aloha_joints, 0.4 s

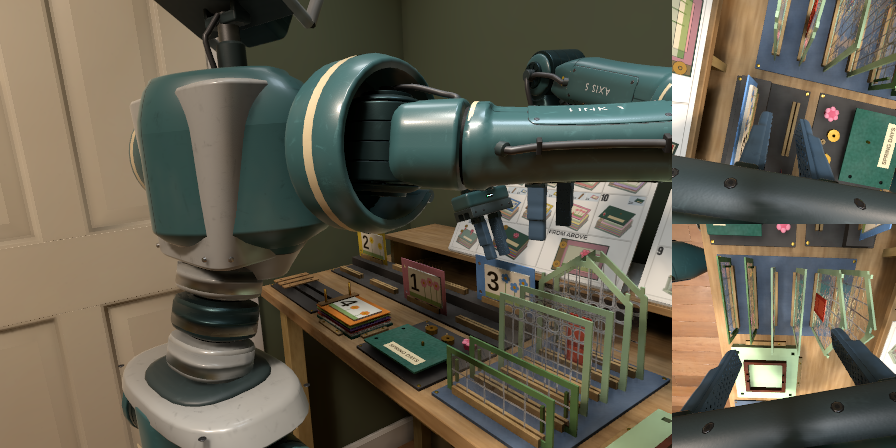R joints 80 71 -63 126 -82 106 -35, 347 -290 259, -1 0 -100, 100 1 -1, 94. L joints 83 -3 -86 66 -88 74 -38, 477 -146 166, -5 -34 -94, -97 25 -4, 26. Torso joints 405. Base. Camera -300 -516 409, 68 71 -20, 71 -70 -7
[1.449, -0.044, -1.495, 1.149, -1.535, 1.294, -0.662, 0.23, 1.396, 1.232, -1.103, 2.199, -1.433, 1.856, -0.607, 0.85, 0.405, 0.000, 0.000, 0.000]

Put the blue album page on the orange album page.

[1.410, -0.172, -1.489, 0.789, -1.514, 1.284, -0.908, 0.23, 1.396, 1.232, -1.103, 2.198, -1.433, 1.857, -0.607, 0.85, 0.405, 0.000, 0.000, 0.000]
